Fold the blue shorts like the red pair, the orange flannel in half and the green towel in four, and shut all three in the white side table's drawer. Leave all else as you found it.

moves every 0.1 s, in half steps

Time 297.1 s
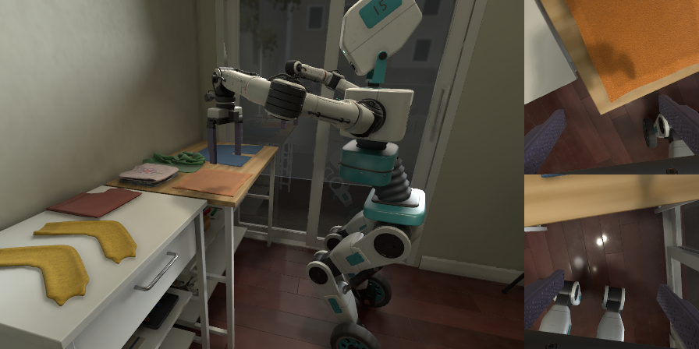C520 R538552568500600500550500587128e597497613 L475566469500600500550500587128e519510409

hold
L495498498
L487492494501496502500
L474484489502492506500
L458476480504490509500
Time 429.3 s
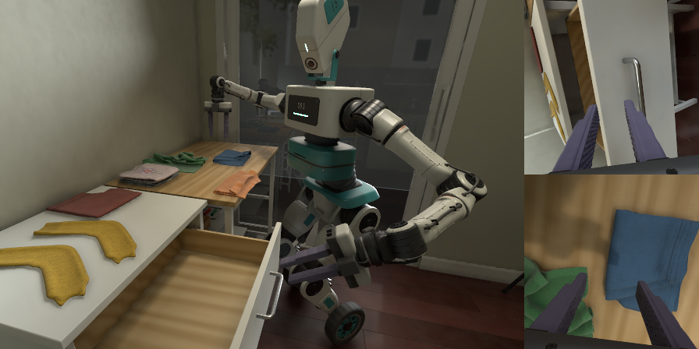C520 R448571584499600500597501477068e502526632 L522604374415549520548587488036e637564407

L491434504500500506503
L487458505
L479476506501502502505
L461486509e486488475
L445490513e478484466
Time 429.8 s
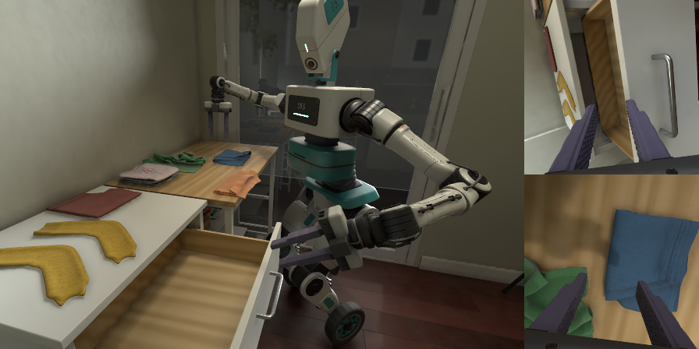C520 R448571584499600500597501477068e502526632 L515596376415547521546588488041e636561404

L430492514e467482459
L422494514500498500504e456482455
L415496514e449480451
L413494515501500502503e439486453
L414494510e433498462
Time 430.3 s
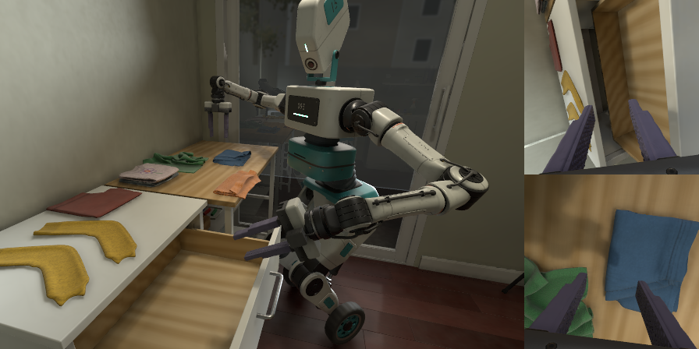C520 R448571584499600500597501477068e502526632 L493594381414547521546588489048e623556392

L417494507e430514474
L425492501e434524485
L434492500499500496500e435522489
L444492494497500488500
L453490489497500482503
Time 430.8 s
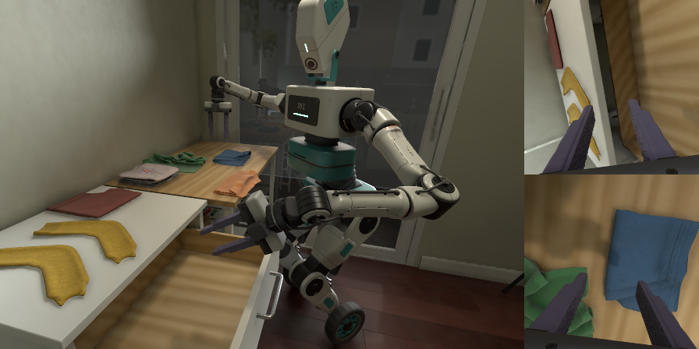C520 R448571584499600500597501477068e502526632 L475592380417552521551585487048e605560387

L457490485496498478500
L457488483493498477500
L457484478493500477500
L460482475495500476500
L463482472495498476500
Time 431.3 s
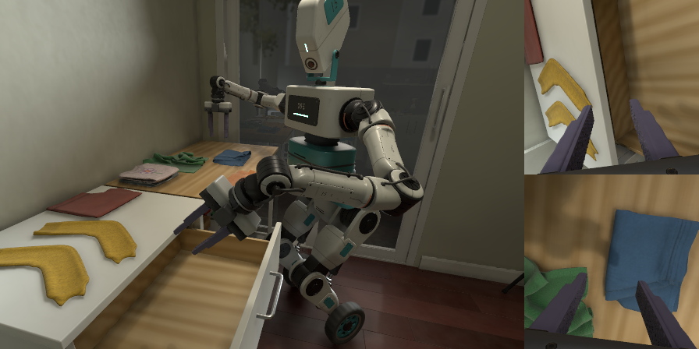C520 R448571584499600500597501477068e502526632 L463588375431570518568571484051e583557384

L465480471493500477500
L470480473494500479500
L477484475495500483500
L486488482496498489500
L492492490498498494500
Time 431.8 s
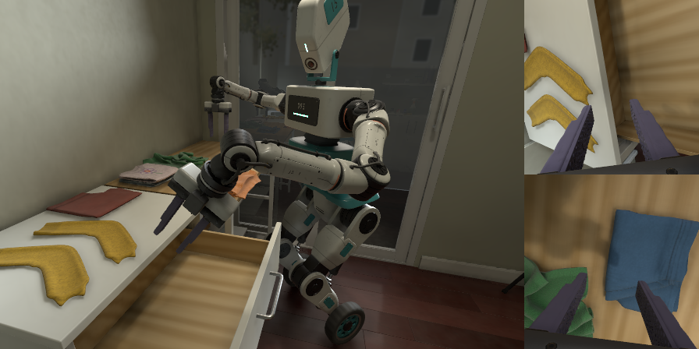C520 R448571584499600500597501477068e502526632 L457584369443581514578559481051e564549385

hold
hold
hold
R504500494 L500498506499500498500
R508500486500500500497 L500496517499500496496
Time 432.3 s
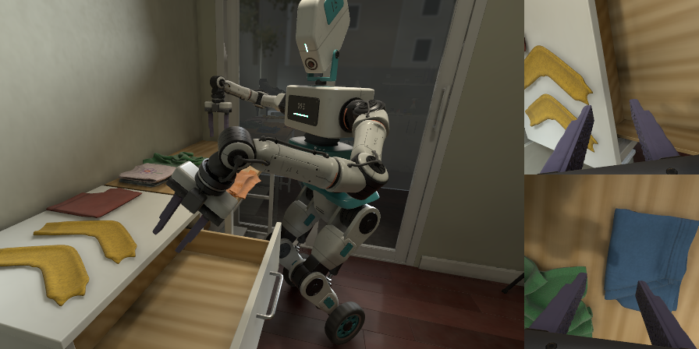C520 R449571583499600500597501477068e502526632 L457583370444582514579558481051e563549385

R511500474 L498490533498500494500
R518502463 L499488548499500492493
R523502454 L501486562497500488500
R527502449500500500493 L501486568497500486496
R527502449 L501486573497502486500
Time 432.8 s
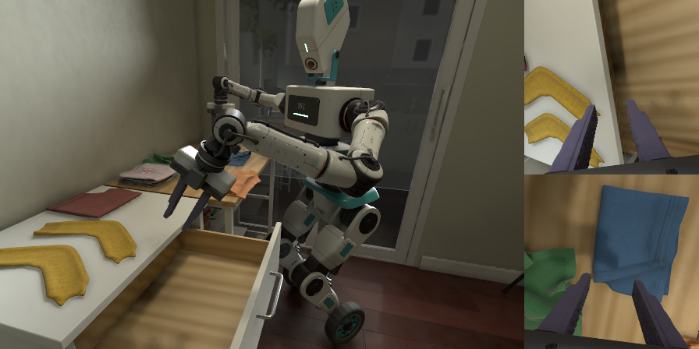C520 R454571571499600500597501477058e498523630 L457580385452587511584549479041e560548386

R528502450499500498496 L501486573499502486497
R526504451 L503490572499500486500
R526504451499500498496 L503490572497500486497
R525504454 L504492571497500486500
R525504454498500501496 L504492571497500486496
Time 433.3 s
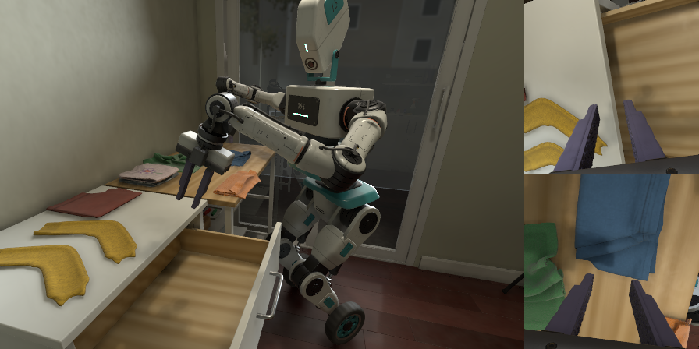C520 R460572559500600500597500477050e492519626 L458577402462592508590539478035e552546390

R525506456 L507496572499500486500
R524506456499500498495 L507496572499502486497
R522506457499500498500e475478475 L506498571497502486500
R523508459498500501496e479476474 L508498570497500486497
R523508461 L509498572499500486500e464480523
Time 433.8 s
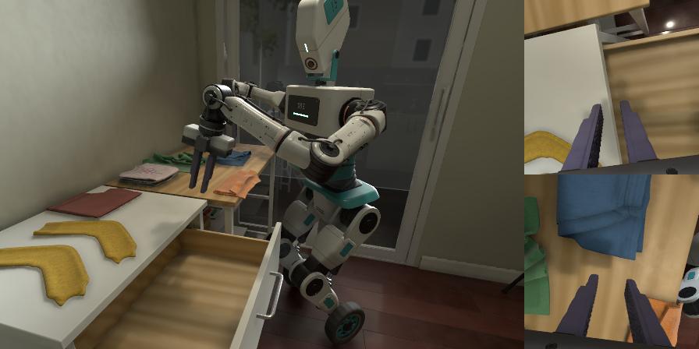C520 R467574546499600500597501476037e485514620 L461576424476597505594525477025e541544396

R523508461499500498496 L510500574499500486497e467470520
R521508461 L510502575497500488500e469464519
R520508464500500500496 L512504579498500490496e474464517
R521510466 L513506583499500492500e469474525
R521510466497500499496 L514508585499500492497e467476530
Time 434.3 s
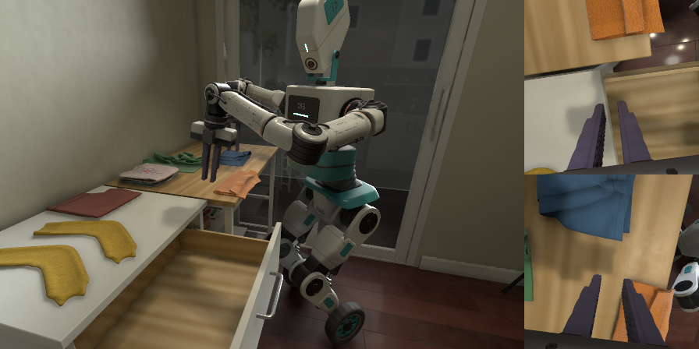C520 R473577536500600500597501476025e478510611 L464577446486599503596514476015e533535402

R522512468 L514510585498500490500e466478535
R522512468500500500496 L515510582498500490497e466482539
R520516469500500500500 L515514576500500489500e469492540
R519522471499500498495 L514516570501500491500e470490540
R519530473499500496500 L512518562499500492500e474492538
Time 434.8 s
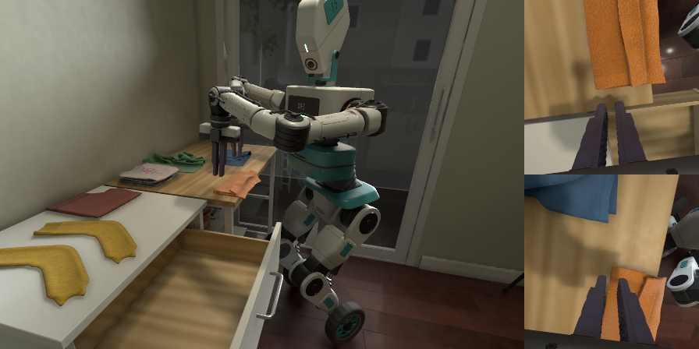C520 R478582527501600500597499476016e473507603 L469581466495600501597505476012e524531413

R519534473499500496495 L512520553499500492497
R518542476 L510528541499500492500
R516546476 L507536529499502492500
R515542479497500499500 L506548521500502494500
R512536482497500499497 L505556513499500496500
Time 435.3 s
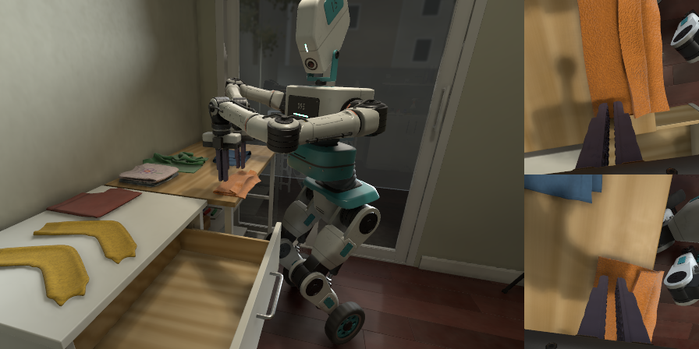C520 R483593521503600499597497476006e467510594 L471591475502600499597497476007e520534421

R510526487499500498500 L503546507
R506516493 L501528504499500498500
L500512500
hold
R500500500
hold
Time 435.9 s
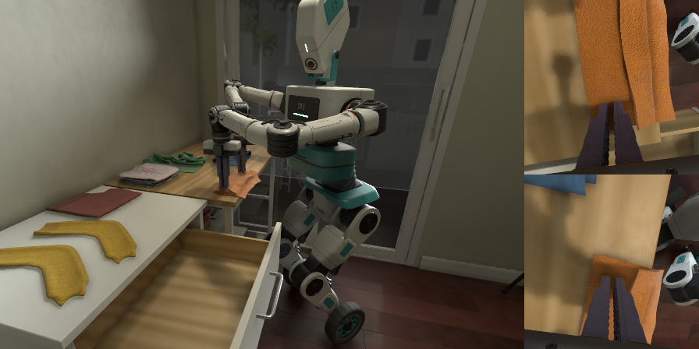C520 R484596520503600499597497476006e466512592 L471596476503600498597496476007e520538422

hold
R500504500 L500502500
R500508500 L500506500
R499508498 L499508503503500501500
R499508498 L499508503
R500508500 L500508500
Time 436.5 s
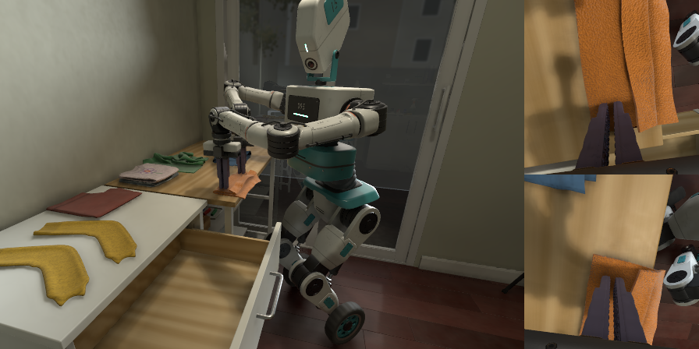C520 R484598519503600499597497476006e466513591 L471598476503600500597497476007e520538422

R500508500 L500508500
R500506500
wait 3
L500502500
R500502500
hold
L500502500
hold
L500504500
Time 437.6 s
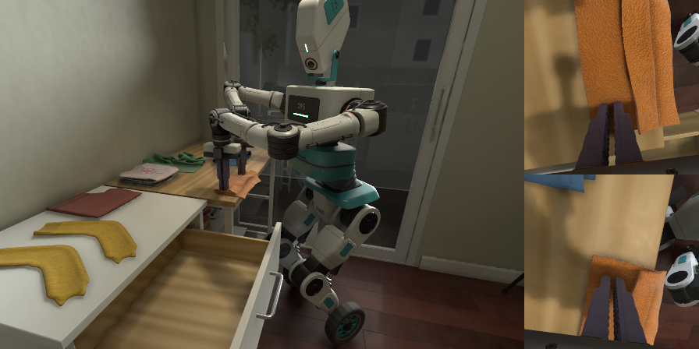C520 R484599519503600499597497476006e465513591 L471599476503600500597497476007e520539422

R500502500
R500502500499500498507 L500502500500498500506
hold
R498502501500500500513 L498502501500500500512
R494504502 L496502501
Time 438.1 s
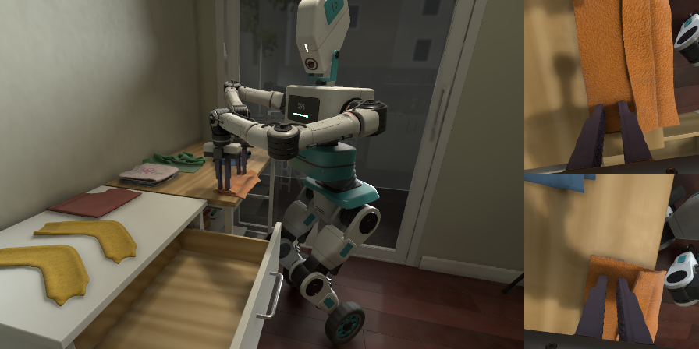C520 R484599519504600499597496476019e466513591 L471599476503600500597497476019e520539422

R492502501500500500512 L492500501500500500507
R492502501 L490500502
R490504502500500500507 L492502501500500500507
R491504504 L493502503
R493502503500500500506 L493502503500500500506
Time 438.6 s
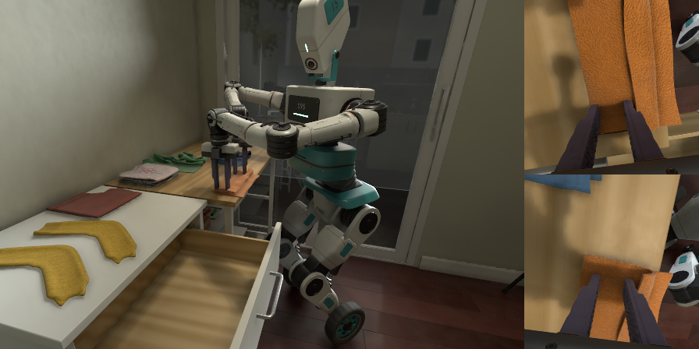C520 R482599520504600499597496476038e466514592 L469599477503600500597497476039e519539424

R493502503 L492502501
R490502502500500500507 L492502501500500500506
R490502502 L492502501
R490502502501502502507 L492502501500500500507
R491502504 L492502501
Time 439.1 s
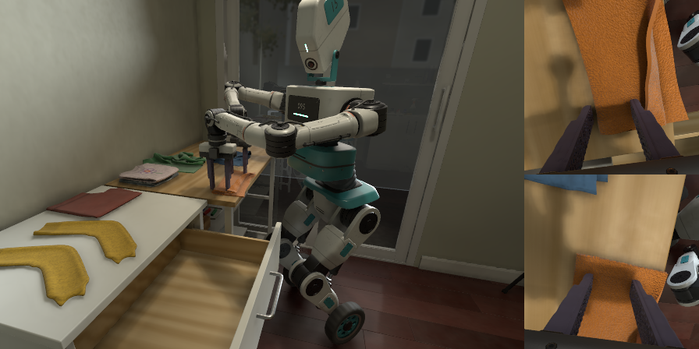C520 R480599520503600499597497476051e466514593 L467599477503600500597497476052e519539425

R491502504500500500506 L492502501500500500506
R490502502 L493502503
R492502501500500500507 L493502503500500500506
R493502503 L492502501
R491502504500500500506 L494502500501500502506
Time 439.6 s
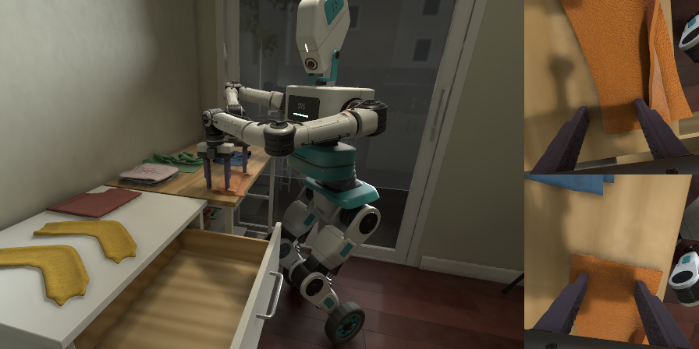C520 R478599521504600499597496476070e467514594 L465599478504600500597496477070e518538427

R491502504 L492502501
R491502504500500500507 L492502501500500500507
R491504504 L492502501
R491502504500502500507 L494504500498500501506
R491502504 L491504499
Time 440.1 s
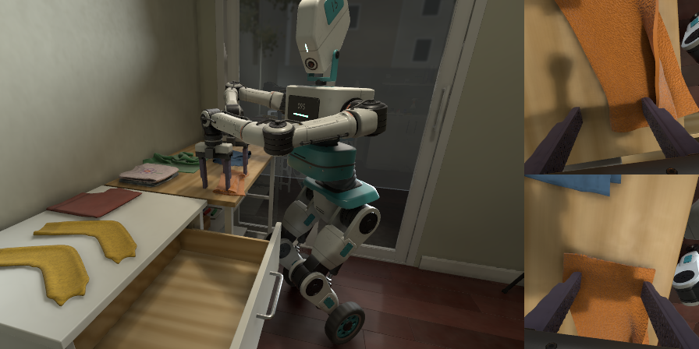C520 R476599521503600498597496476083e467514595 L463600478503600500597497477083e517538429

R491504504 L491502499
R493504503502500499500 L494504500
R495502504 L496504500
hold
R497504503
hold
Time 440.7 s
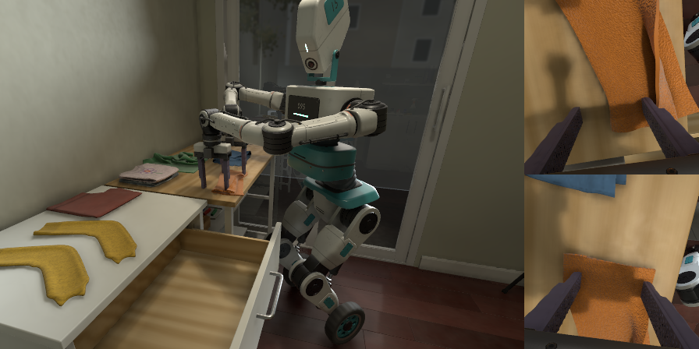C520 R475599521503600498597496477083e467514595 L462600479504600499597496477083e517538430

hold
L497500499
L499496498500502500500
L500488500
L500482500500502500495
L503482501499502498500
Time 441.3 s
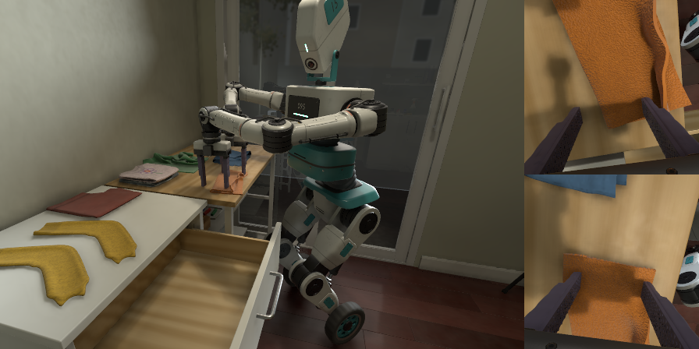C520 R475599522503600499597496476083e467514596 L462597478504600499597496476083e517537430

L504486500499502496472
L506494500498500494500
L509498501498500494460
L514500499499500492472
R500502500 L518500497499500492472
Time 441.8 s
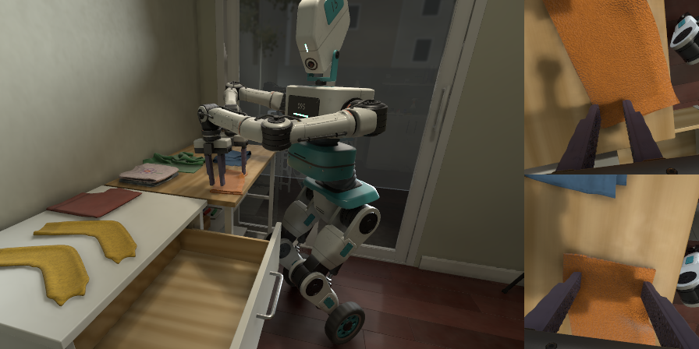C520 R475599522503600499597496476083e467514596 L465595478510599498596490476021e516535432

L519502499500500494500
L519502499498500494496
L514500499498500494500
L508500499
hold
